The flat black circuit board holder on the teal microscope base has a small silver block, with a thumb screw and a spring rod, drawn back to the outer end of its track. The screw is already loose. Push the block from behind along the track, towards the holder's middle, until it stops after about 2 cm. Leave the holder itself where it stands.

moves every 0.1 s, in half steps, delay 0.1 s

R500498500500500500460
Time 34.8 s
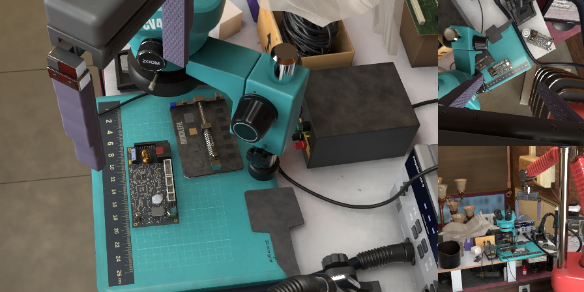C556 R488620345501600500452501412128

R503500497500498497460
R509504492500494494460
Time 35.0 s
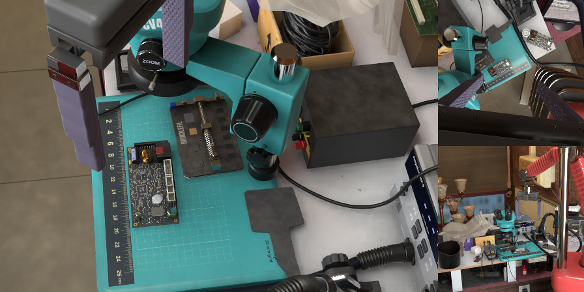C556 R489620344501600500452501412128

R517512483499490486500
R527518475499484480460
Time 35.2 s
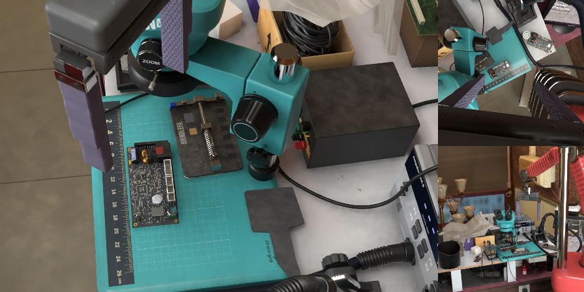C556 R490621343505600500455502411110

R532524469497480476460
R537530469497478473460
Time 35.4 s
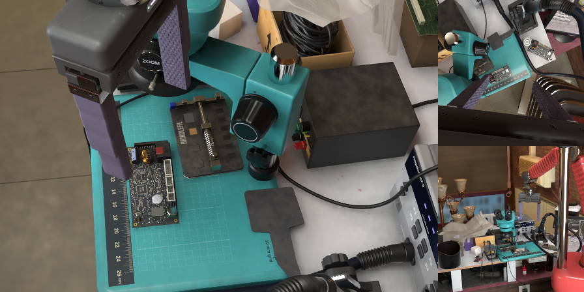C556 R494624340513599500462505408092

R536532470498476472460
R533530473497472473460
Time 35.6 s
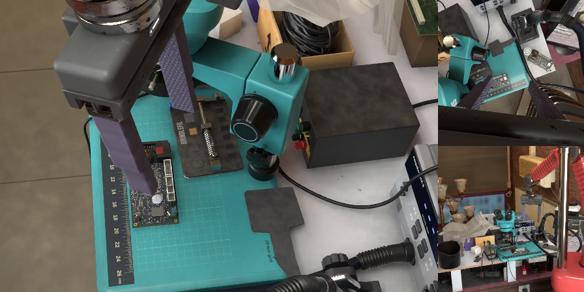C556 R497627337522597500470507405075

R531530479497472473460
R529530485497472473460
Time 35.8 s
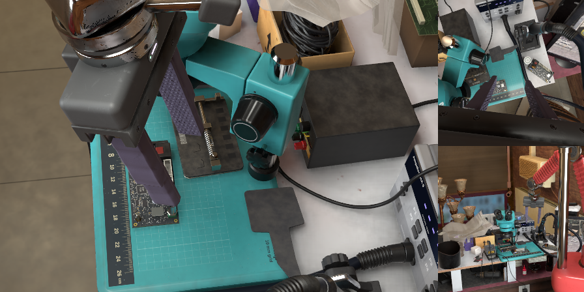C556 R501631335531595502480508402057

R525530490498470475460
R520530496498470477460
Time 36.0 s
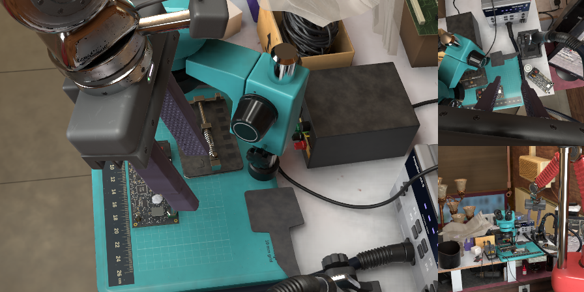C556 R503634334539592505491509401039

R516530503498470477461
R512530508500468479500
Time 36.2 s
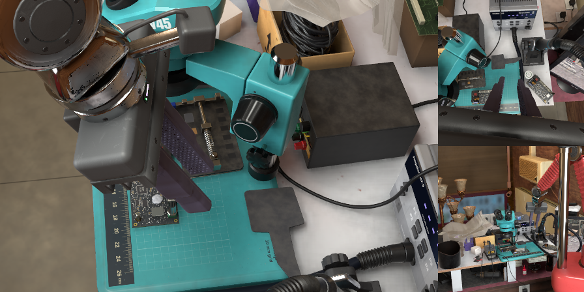C556 R505637334545589508503508400021

R510528513501466480500
R507528519502466483500
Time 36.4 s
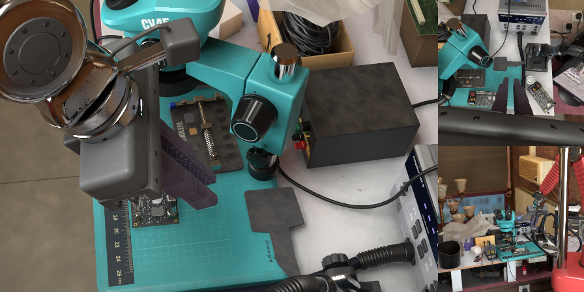C556 R506640335550586514515508401003

R503526524502466483500
R499526528503466484500
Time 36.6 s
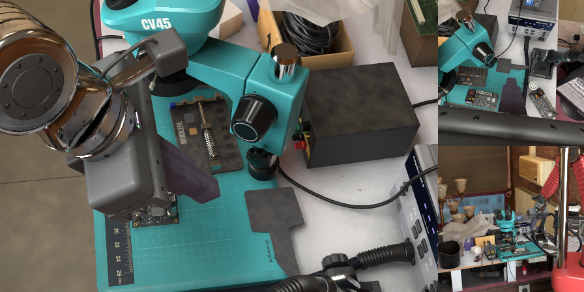C556 R507643337553583520527507404000

R498524533505466485500
R496524539506464487500
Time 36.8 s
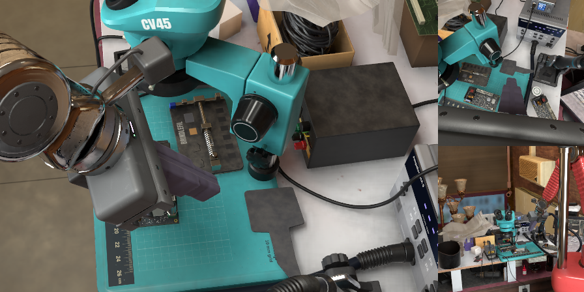C556 R507646341554579528539506408000

R495526540506464487500
R493524542506464487500
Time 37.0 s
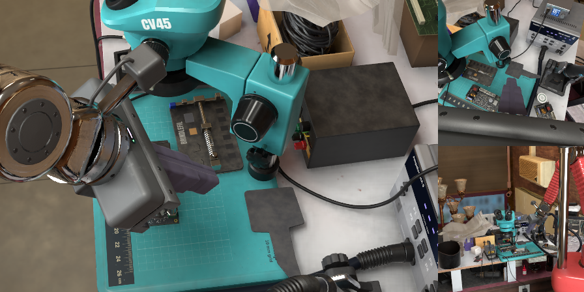C556 R506649345554576536550506414000

R493524544505464488500
R495522546506464490500
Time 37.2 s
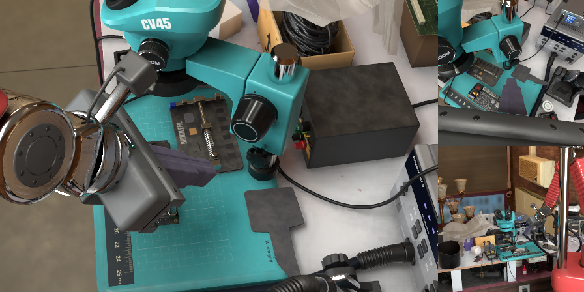C556 R505652349552573544561504421000

R496522544506466490500
R498522543506466490500
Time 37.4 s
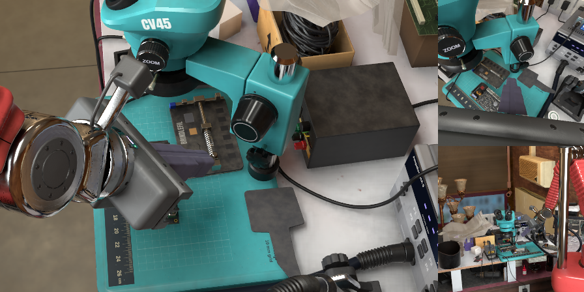C556 R505654354549571551570503429000

R499520538506470490500
R502516531505474491500
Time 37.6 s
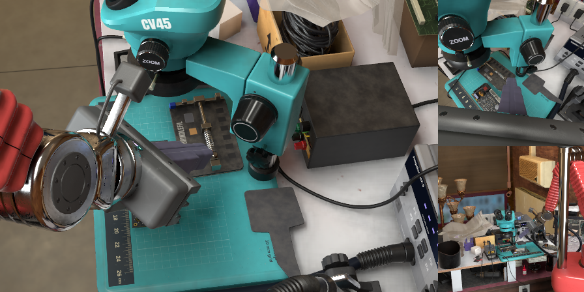C556 R505656358545568558578502437000

R500512521502482494500
R501506514501488496500
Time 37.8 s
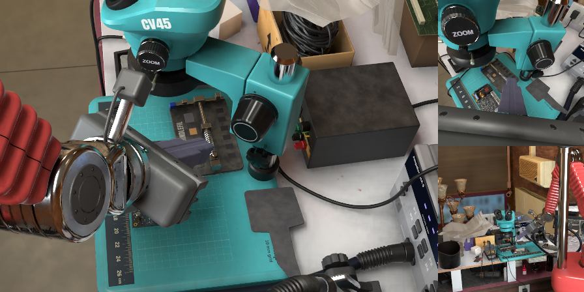C556 R505658360542566562582501443000

R501502508
R500500503501496498500
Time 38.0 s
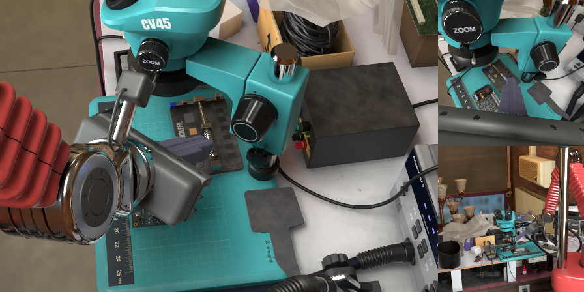C556 R505659361541566563583500445000

hold
hold
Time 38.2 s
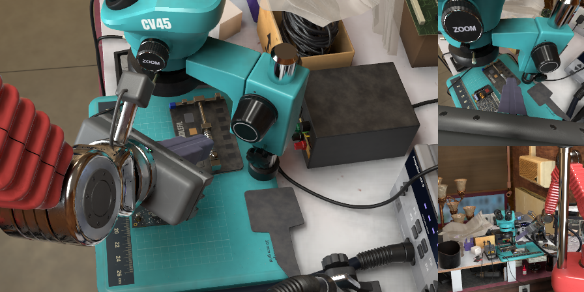C556 R505659361541565564584500446000

hold
hold
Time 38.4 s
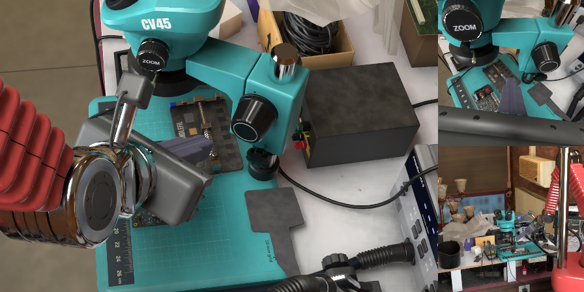C556 R505659361541565564584500446000

hold
R502496501
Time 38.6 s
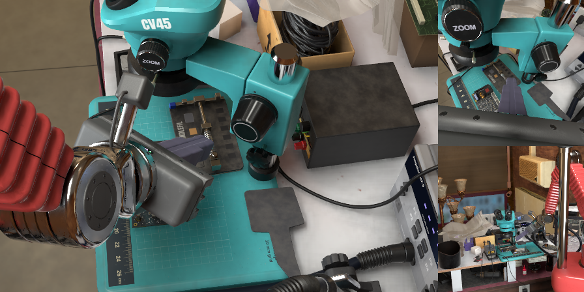C556 R505659361541565564584500446000

hold
R500496500
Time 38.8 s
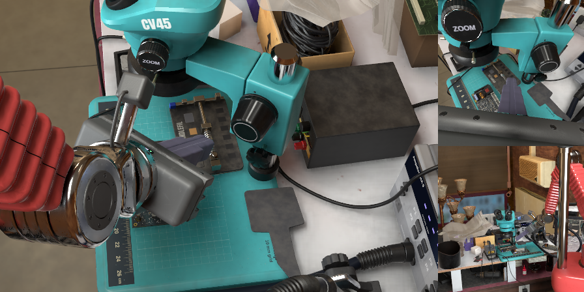C556 R505659361541565564584500446000

hold
hold
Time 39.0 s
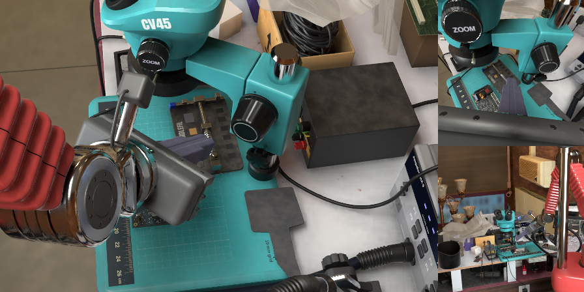C556 R505658361541565564584500446000

hold
R503504503
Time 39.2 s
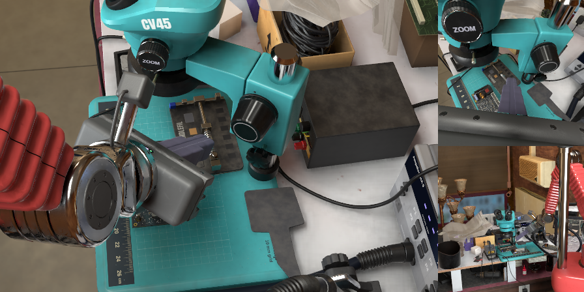C556 R505658361541565564584500446000

R507514504
R513528506
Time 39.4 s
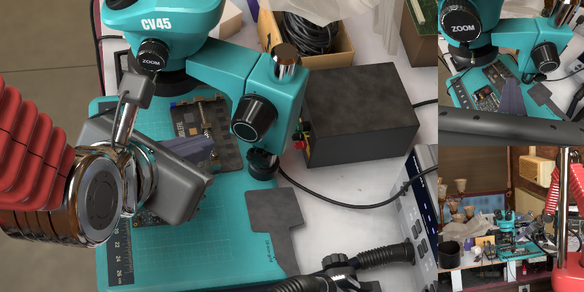C556 R506660361541565564584500446000

R516536509
R515536513
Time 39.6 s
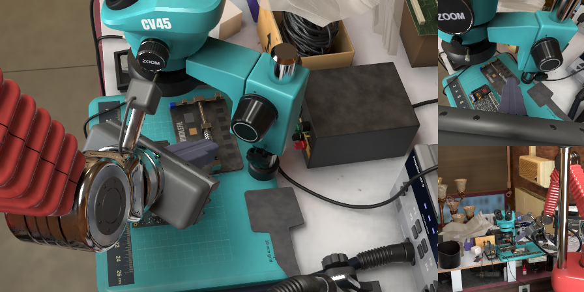C556 R508664362541565564584500446000

R513530516
R507520519
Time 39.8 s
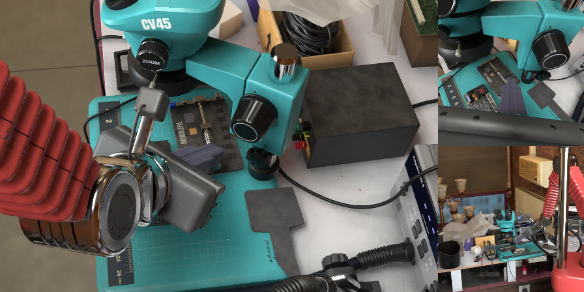C556 R509667364541565564584500446000

R501510520
R497500521
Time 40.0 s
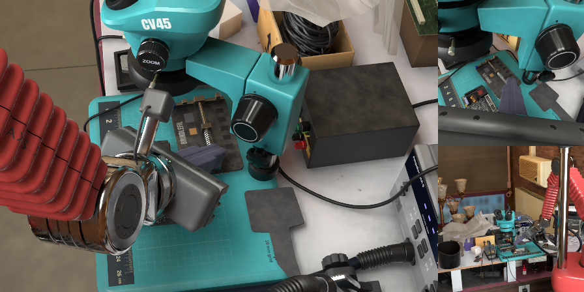C556 R510669366541565564584500446000

R496498520
R495498522
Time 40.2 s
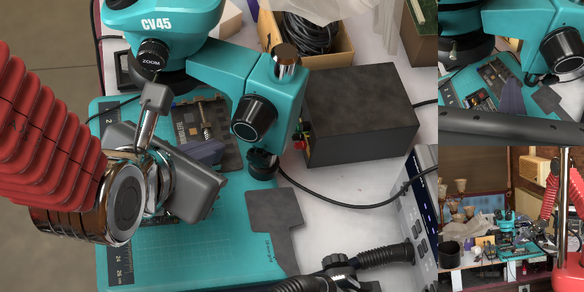C556 R509669368541565564584500446000

R496498520
R496498517
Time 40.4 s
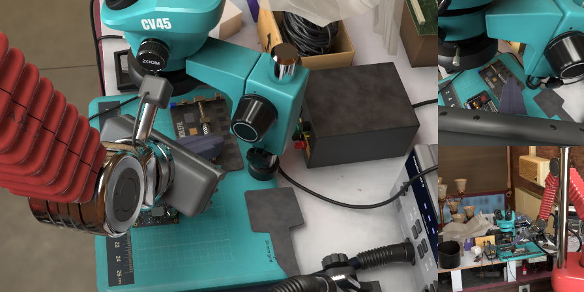C556 R509669370541565564584500446000

R497498513
hold
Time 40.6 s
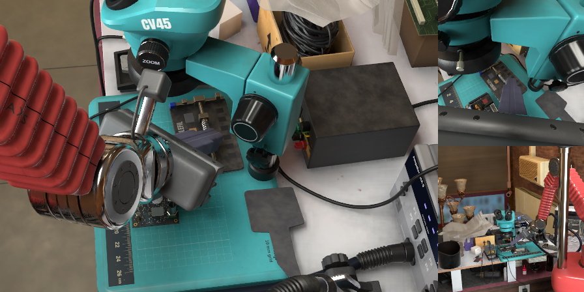C556 R508669371541565564584500446000

hold
hold
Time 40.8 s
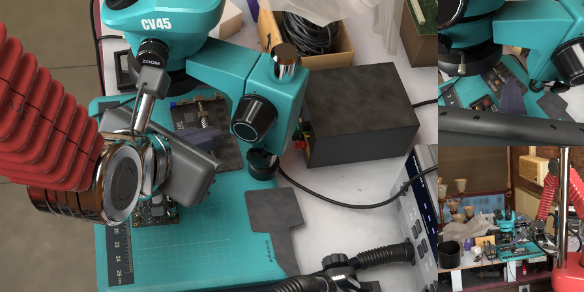C556 R508668372541565563584500446000

R493488499
R484476494500500500540
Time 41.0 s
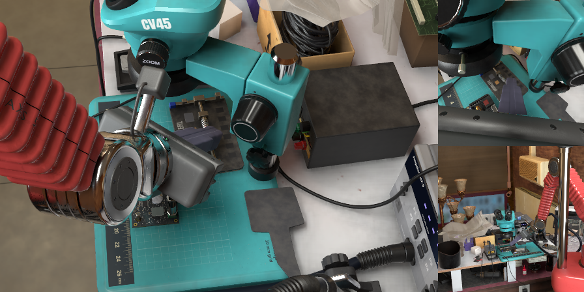C556 R508668372541565564584500446000

R476460482500500500540
R474448469500500500540
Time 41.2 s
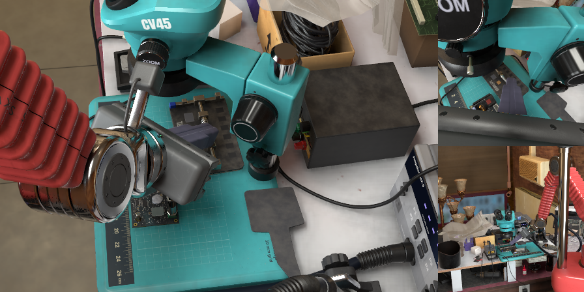C556 R506665370541565563584500446000

R476440458500500500540
R478440452500500500540
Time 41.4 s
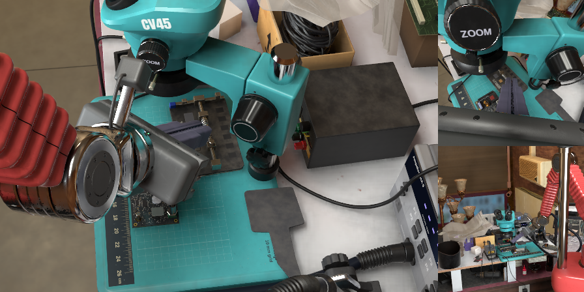C556 R503659366541565563584500446011

R482448453500500500540
R486458461500500500540
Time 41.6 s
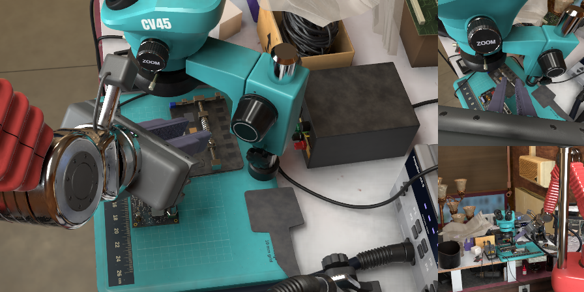C556 R501653361542565563584500445029

R491472474499500502540
R493482484499500502532
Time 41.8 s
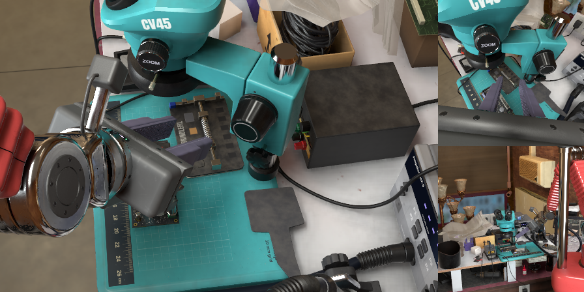C556 R500650358541565563584500445047

R498490493
R500494497
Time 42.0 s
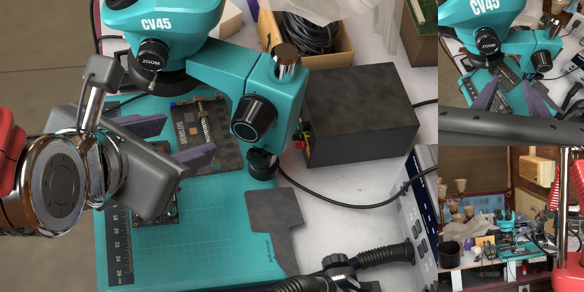C556 R500649357541566563584500445065

hold
hold
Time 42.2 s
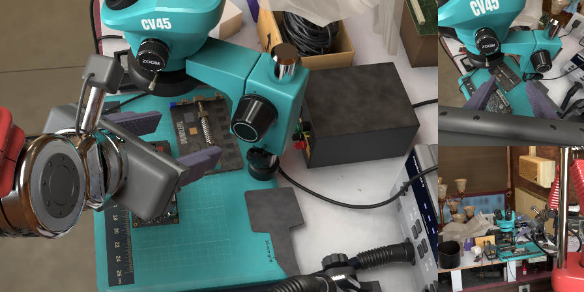C556 R500649357541566563584500445070

hold
hold
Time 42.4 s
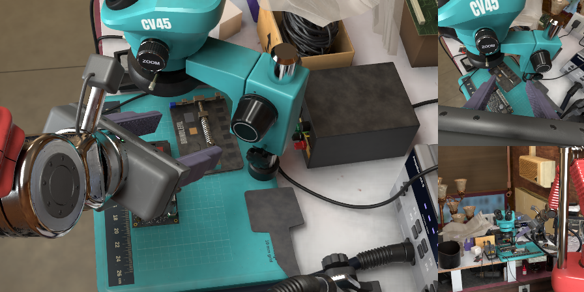C556 R500649357541566563584500445070

hold
hold
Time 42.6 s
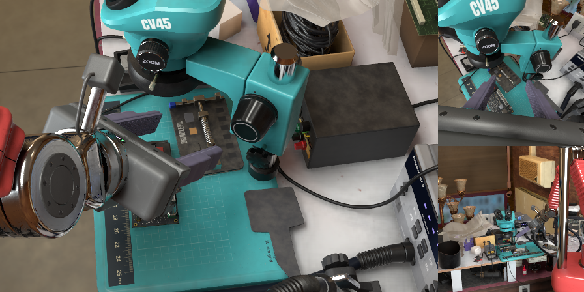C556 R500649357541566563584500445070

hold
hold
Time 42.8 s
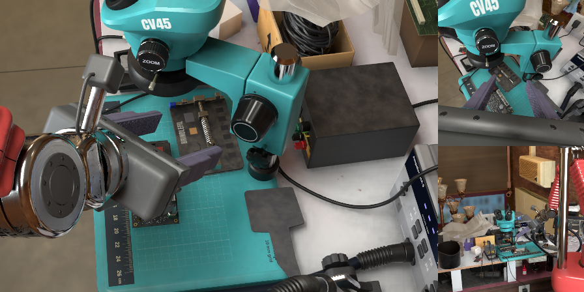C556 R500649357541566563584500445070

hold
hold
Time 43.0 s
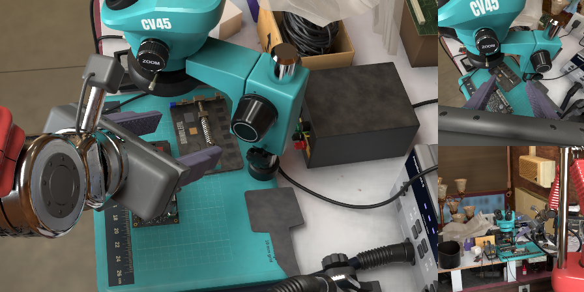C556 R500649357541566563584500445070

hold
hold
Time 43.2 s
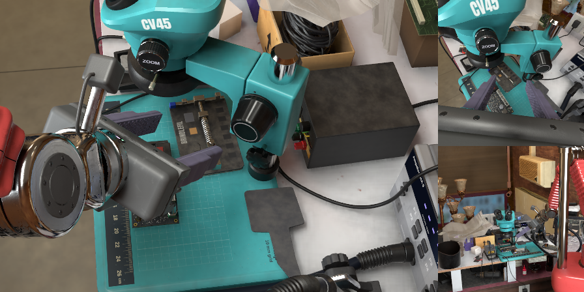C556 R500649357541566563584500445070

hold
hold
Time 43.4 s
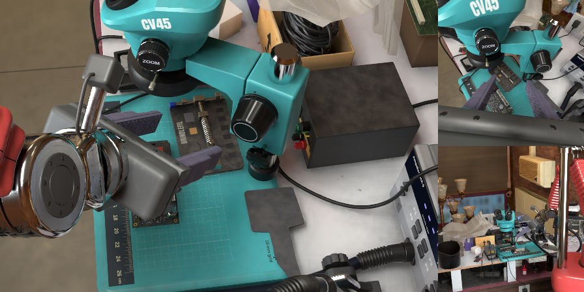C556 R500649357541566563584500445070

hold
hold
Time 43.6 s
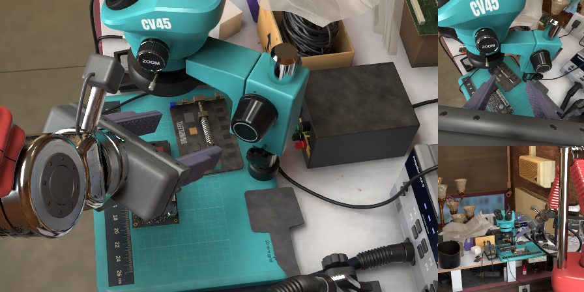C556 R500649357541566563584500445070

done
